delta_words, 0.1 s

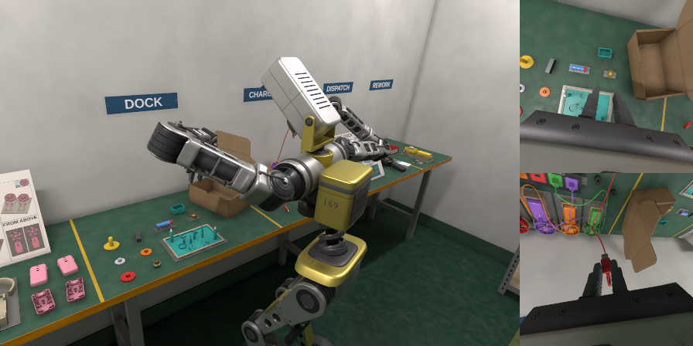R 185 382 1372, -67 68 30, -41 -1 -91, 16. L -219 497 1065, -27 88 39, 82 0 58, 25. Base. Camera 1507, 2 40 92, 100 -5 0

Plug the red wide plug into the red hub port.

R right 22 down 39 away 39 tipaway 1 cw 7 tipleft 1 close 16 L right 0 B500500500
